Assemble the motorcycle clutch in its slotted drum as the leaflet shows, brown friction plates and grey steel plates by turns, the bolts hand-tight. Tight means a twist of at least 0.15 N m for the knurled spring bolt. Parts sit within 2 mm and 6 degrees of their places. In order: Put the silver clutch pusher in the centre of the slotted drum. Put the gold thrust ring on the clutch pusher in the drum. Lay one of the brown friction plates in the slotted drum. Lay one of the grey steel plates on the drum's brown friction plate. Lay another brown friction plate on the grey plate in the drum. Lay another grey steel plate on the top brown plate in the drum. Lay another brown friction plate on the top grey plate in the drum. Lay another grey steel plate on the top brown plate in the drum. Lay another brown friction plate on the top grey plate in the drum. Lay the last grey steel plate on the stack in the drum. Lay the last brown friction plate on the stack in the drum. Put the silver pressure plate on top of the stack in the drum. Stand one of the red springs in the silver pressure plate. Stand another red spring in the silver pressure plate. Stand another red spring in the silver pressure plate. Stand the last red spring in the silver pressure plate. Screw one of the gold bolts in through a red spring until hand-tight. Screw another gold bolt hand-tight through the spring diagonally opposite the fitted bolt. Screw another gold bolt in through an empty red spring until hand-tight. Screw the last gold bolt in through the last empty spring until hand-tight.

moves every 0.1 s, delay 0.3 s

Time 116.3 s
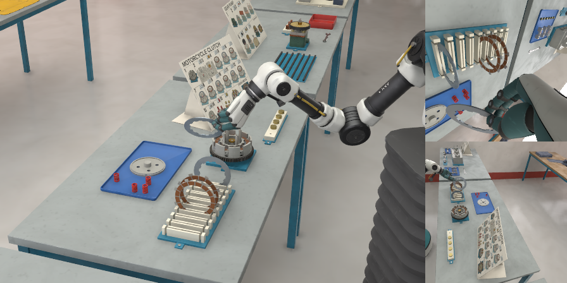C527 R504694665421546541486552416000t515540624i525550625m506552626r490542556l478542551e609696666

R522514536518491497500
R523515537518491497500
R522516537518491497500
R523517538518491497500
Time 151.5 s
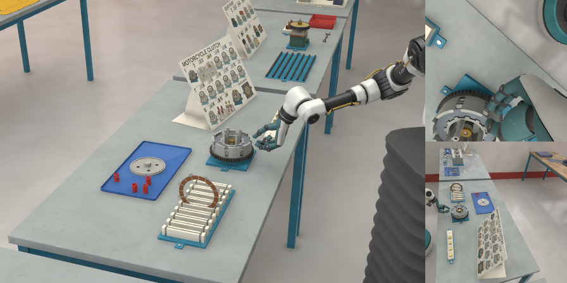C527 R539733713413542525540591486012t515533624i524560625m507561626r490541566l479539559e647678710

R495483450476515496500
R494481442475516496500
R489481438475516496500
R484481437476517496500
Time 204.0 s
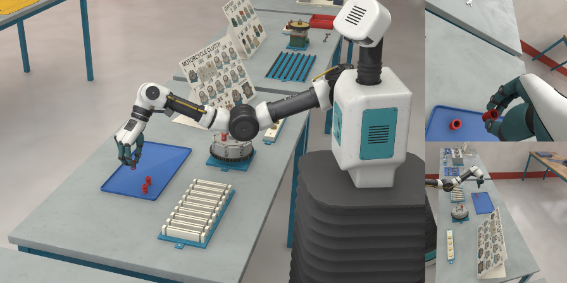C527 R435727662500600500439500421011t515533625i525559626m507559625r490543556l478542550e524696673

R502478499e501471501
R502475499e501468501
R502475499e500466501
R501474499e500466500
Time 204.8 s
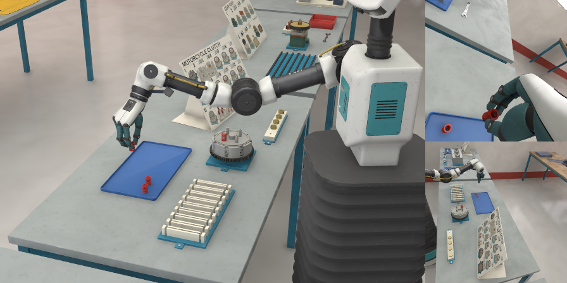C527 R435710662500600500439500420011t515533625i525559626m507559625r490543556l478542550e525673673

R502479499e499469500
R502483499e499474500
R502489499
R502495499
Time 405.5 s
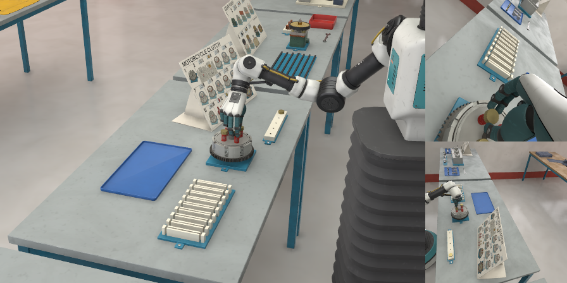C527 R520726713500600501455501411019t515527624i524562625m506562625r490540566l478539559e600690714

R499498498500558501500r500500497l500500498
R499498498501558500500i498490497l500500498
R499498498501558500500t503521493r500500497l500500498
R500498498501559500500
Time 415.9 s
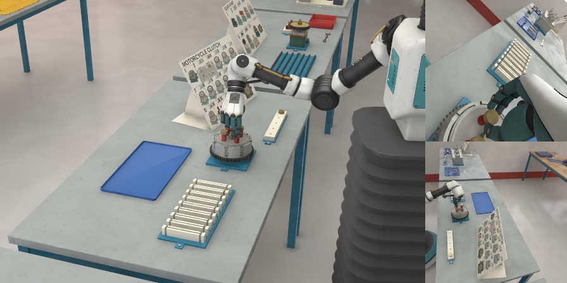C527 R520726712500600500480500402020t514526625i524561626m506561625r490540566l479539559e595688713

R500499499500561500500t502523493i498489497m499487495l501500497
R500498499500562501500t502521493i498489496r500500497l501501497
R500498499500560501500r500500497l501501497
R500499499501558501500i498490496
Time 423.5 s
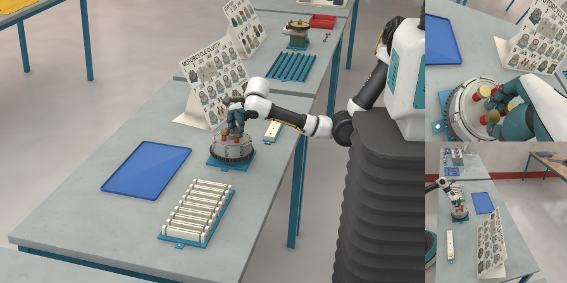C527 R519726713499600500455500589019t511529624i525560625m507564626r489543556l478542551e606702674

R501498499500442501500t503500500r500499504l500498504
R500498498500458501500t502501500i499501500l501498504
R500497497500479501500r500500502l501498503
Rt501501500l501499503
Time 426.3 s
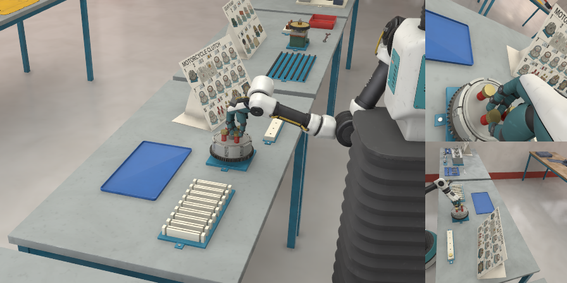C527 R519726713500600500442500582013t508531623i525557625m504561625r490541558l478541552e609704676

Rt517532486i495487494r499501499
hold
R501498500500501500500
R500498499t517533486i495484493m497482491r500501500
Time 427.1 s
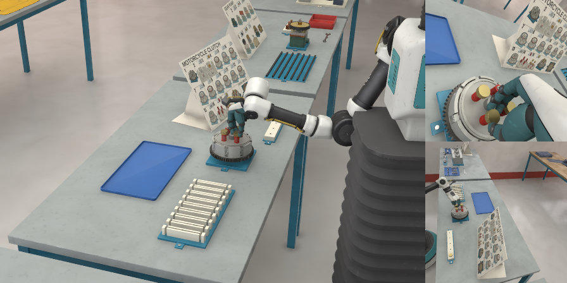C527 R519726713500600500458500591015t509530623i524559625m506561625r490543556l478542551e605702674

Rt501496500i500505500m501505500
Rt504488500i501516500m500514500r500499502l501498502
Rt506485500i499517500m499515500r500499506l501498503
Rt505491500i499512500m499509500r500499505l501498505
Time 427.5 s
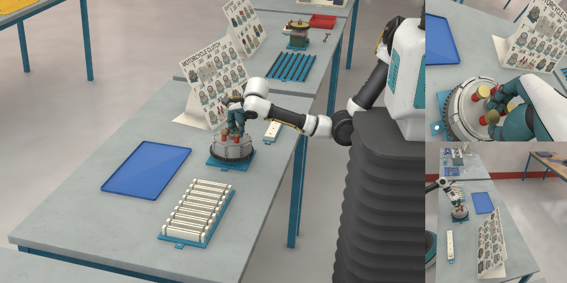C527 R519726713500600500458500591020t508527624i525561625m508564625r490542556l478542551e605702674

Rt503498500
Rm499499500r500500502
Rr500500502l500500502
R501498499t501501501r500500502
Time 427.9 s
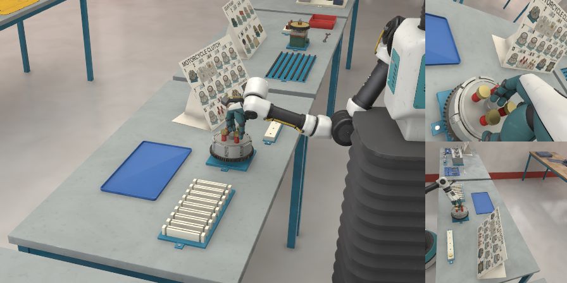C527 R519726713500600500459500591047t514515624i524577625m507578625r490541561l479539555e605702674

R501497499r500500502l500500502
R501487499r500500502l500500502
R501474500r500500502
R503463506500500501500
R507461515501501503500
R514465530502501506500
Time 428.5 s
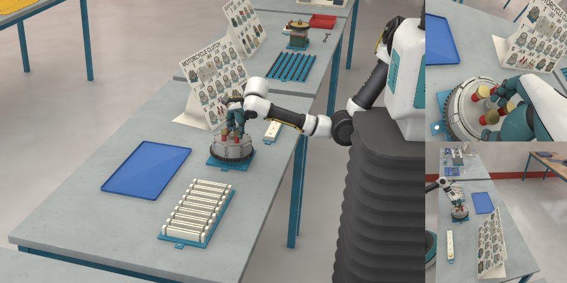C527 R519725713500600500459500591045t515517625i524577625m506577625r490541564l478539558e605702674

R520470544503501509500
R525479556503501510500
R528488561503501509500
R531499561502501506500
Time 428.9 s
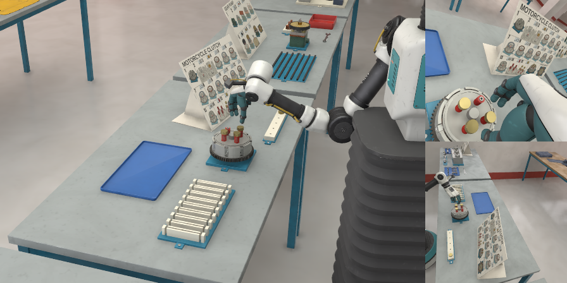C527 R521711719495600501460497591045t515517625i524577625m506577625r490541566l478539559e603701679

R533508560
R533514558
R533518557500500499500
R533522555499500497500
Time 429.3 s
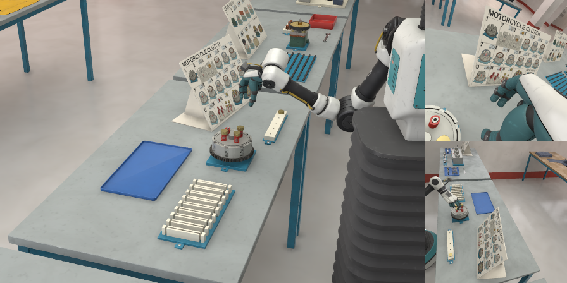C527 R531707743484599505461489592045t515517625i524577625m506577625r490541566l478539559e618702706

R534525555499500496500
R533526555499500495500
R532526554499500495500
R532527553498500494500
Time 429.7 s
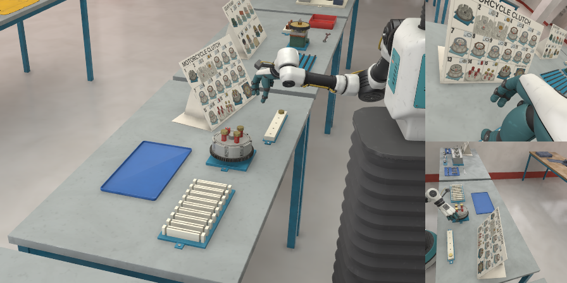C527 R544714766485599504461490592045t515517625i524577625m506577625r490541566l478539559e640686737

R533528553498500494500
R530526549499500495500
R527523543499500496500
R521518532500500496500
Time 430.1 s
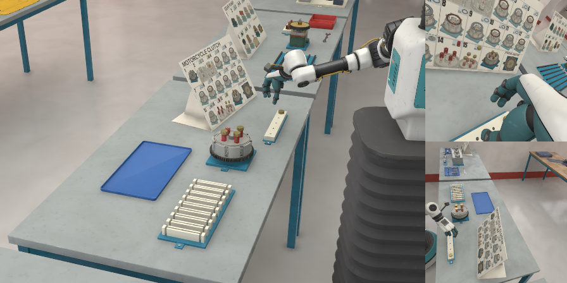C527 R557726787492600502461495592045t515517625i524577625m506577625r490541566l478539559e651663753

R515513523500500497500
R508507512
hold
hold
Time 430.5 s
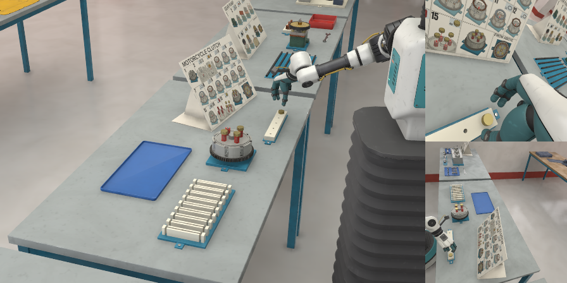C527 R568736805498600500460499592045t515517625i524577625m506577625r490541566l478539559e651661754

hold
hold
hold
R500497499
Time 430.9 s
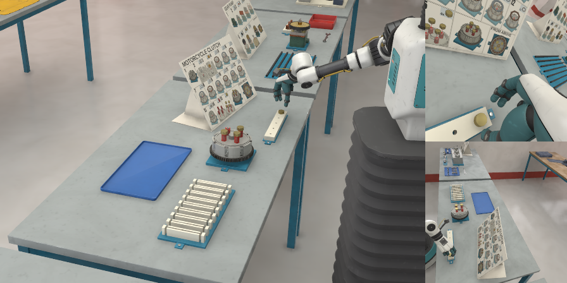C527 R570738808500600500460500592045t515517625i524577625m506577625r490541566l478539559e651664753

hold
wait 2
R500510500500501500500t500506500i500495500m500495500
R500522500
R499527498m500495500
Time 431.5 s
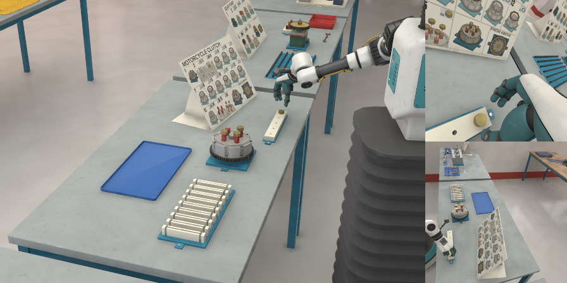C527 R570738808500600500460500592045t515517625i524577625m506577625r490541566l478539559e651663753

R499522498t500505500i500496500m500495500
R500513498t500505500i500496500m500495500
Rt500505500i500496500m500495500
R500499499t500505499i500496500m500495500
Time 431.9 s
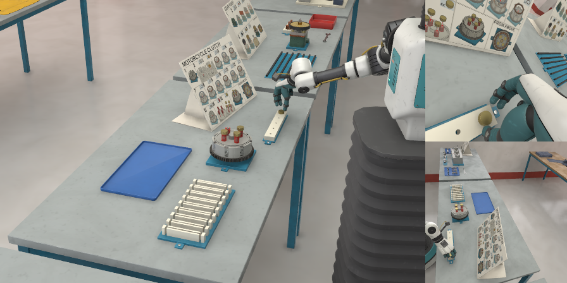C527 R570745809500600500461500592035t515522625i524572625m506572625r490541566l478539559e648673748

Rt500506499i500496500m500495500
Rt500505500i500496500m500495500
Ri500496500m500495500
Rt500499500i500496500m500500499
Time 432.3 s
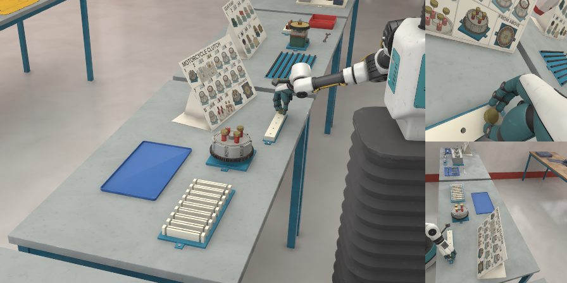C527 R570748808500600500461500592025t515527625i524568625m506566625r490541566l478539559e647676745

Rt500502499i499500500m500499499
Rt500509497i499498499m500496498
Rt501517495i499495498m500492497r500500497l501500497
Rt502521494i499491498m500490497
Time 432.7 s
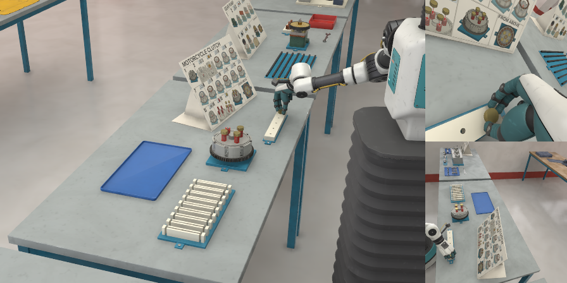C527 R570748809500600500461500592020t515528625i524564626m506563625r490541566l478539559e647676745

R500492499r500500497
R500482499i499492497m499490496r500500497l501501498
R499477499500496499500i499491497l501501498
R498479497500491499500t501518494r500500497l500500498
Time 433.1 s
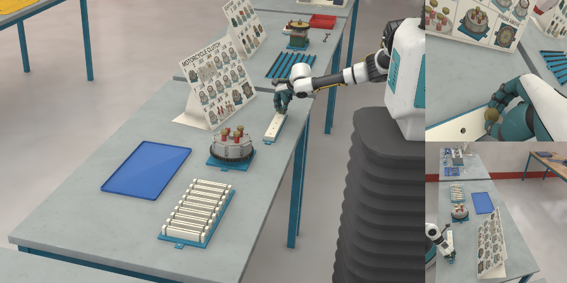C527 R570748808500600500461500592017t515531624i524564625m507563625r490540563l479539557e647676745

R494482493500484500500r500500497l500500498
R489483487499477501500
R480483480499472501500r500501497l500501498
R472485472498469501500
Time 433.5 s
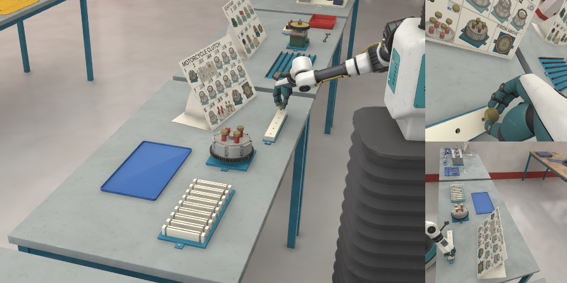C527 R569741808500600500454500589017t515531624i524563625m506563625r490540560l479540554e650669750

R463488464497468501500
R457491458497467501500r499501499l500501499
R455492453498467501500
R456490450498467502500
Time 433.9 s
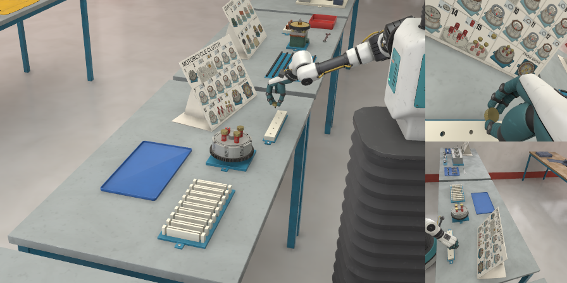C527 R561736800500600498424501565016t515531624i524563625m506563625r490541557l479541552e651660755

R458487448499467501500r500501499
R461484447500467501500
R464481445501467501500
R467479444501467501500
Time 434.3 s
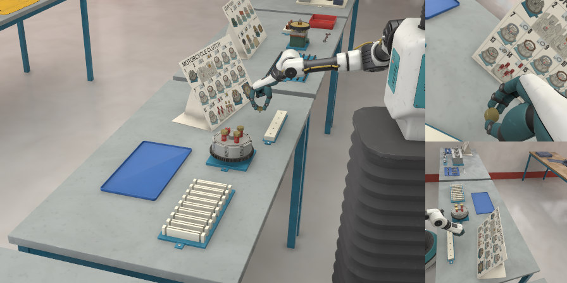C527 R543733782500600495404501526016t515531624i524563625m506563625r490542556l478542551e643669750

R469477443501467501500
R470476443502467501500
R472478446502468501500
R475481449502468501500
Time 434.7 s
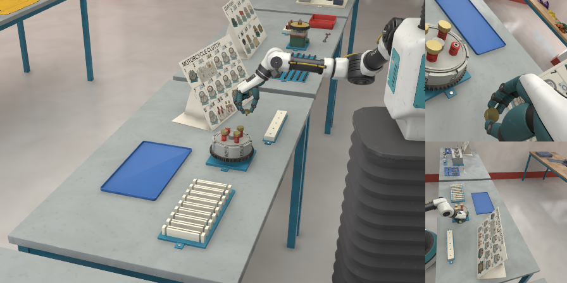C527 R530726760501600496402500482016t515531624i524563625m506563625r490543556l478542551e630678744

R478486454501467501500
R481491460501467501500
R485497468501468500500
R490503477501470500500
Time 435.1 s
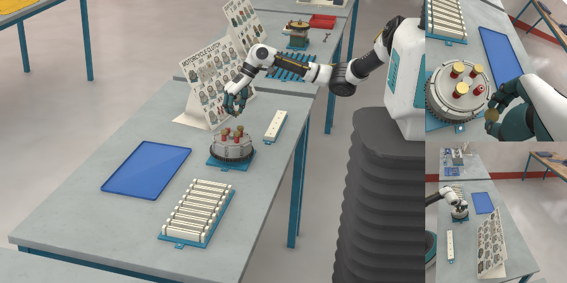C527 R519719740501600499419500442016t515531624i524563625m506563625r490543556l478542551e613684733

R494507485500475500500
R498508492500481500500
R500506496500488500500
R501502498
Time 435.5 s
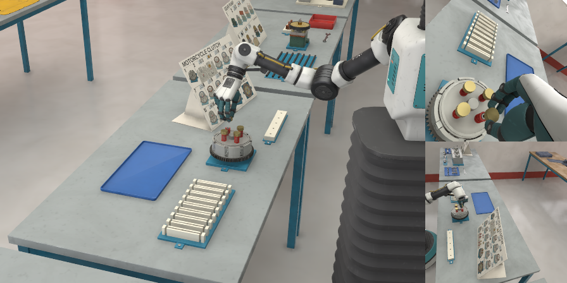C527 R513719728500600500450500413016t515531624i524563625m506563625r490543556l478542551e596682722

hold
hold
hold
hold
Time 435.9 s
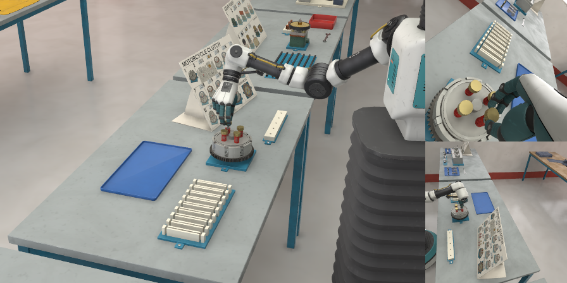C527 R513722727500600500463500407016t515531624i524563625m506563625r490543556l478542551e590680719

hold
R502499500
hold
R502498499
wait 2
R500498500
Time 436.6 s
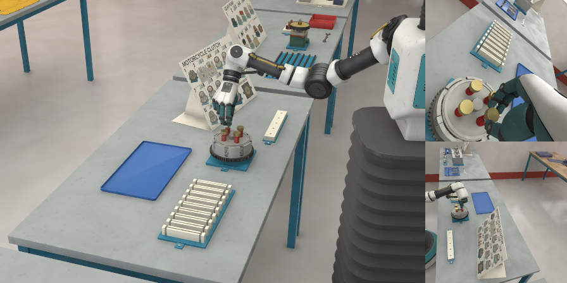C527 R513722727500600500463500407016t515531624i524563625m506563625r490543556l478542551e590680719

R499499501
R499500501
R500502500
R501502499
R501501499
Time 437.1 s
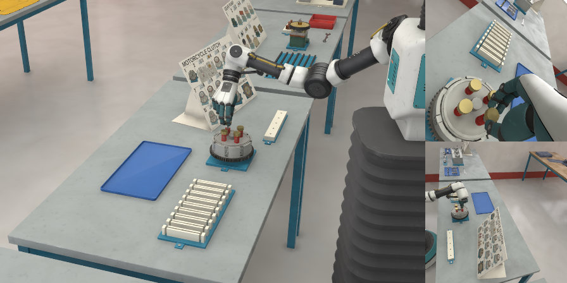C527 R512722728500600500463500407016t515531624i524563625m506563625r490543556l478542551e590679719

hold
Ri498491497
hold
hold
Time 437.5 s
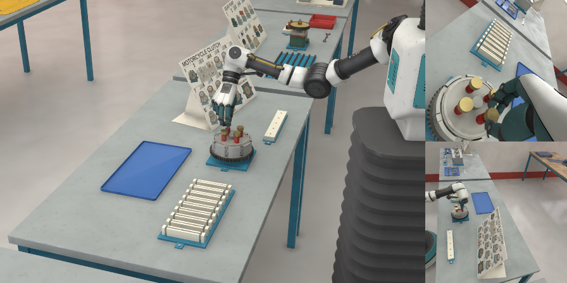C527 R512723728500600500463500407016t515531624i524563625m506563625r490543556l478542551e590679718

R501499499
R501501499
R501501499
R501501498500501501500
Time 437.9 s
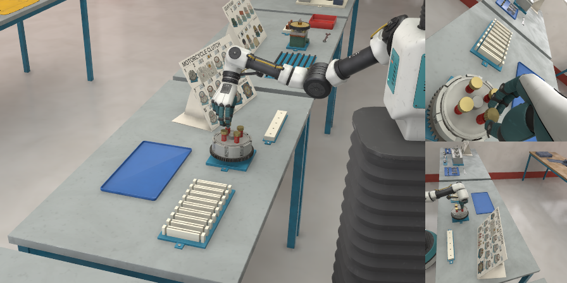C527 R512723728500600500463500407016t515531624i524563625m506563625r490543556l478542551e589679718

R501500498500505501500
R501499499500512501500
R501499499501528500500
R501499499501544500500
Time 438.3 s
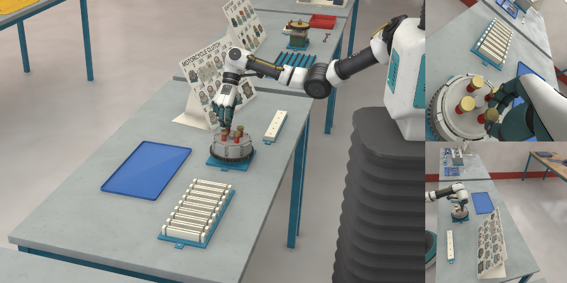C527 R512725728500600500462500408016t516531624i524563625m505562625r490543556l478542551e590679718

R502499499500554500500
R502499499500556501500
R501499499500558501500
R501499498500559500500
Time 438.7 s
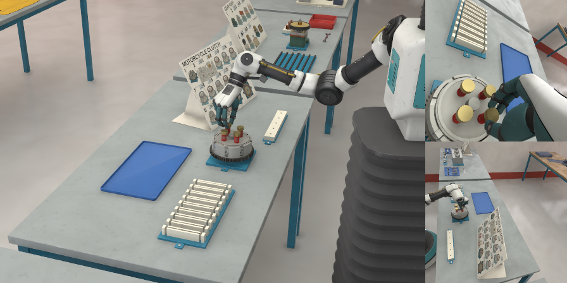C527 R512725728500600501427501432016t515531624i524563625m505562625r490543556l478542551e600686720

R501499498500560500500
R501499498501560500500
R501499498501559500500
R501499498501559500500
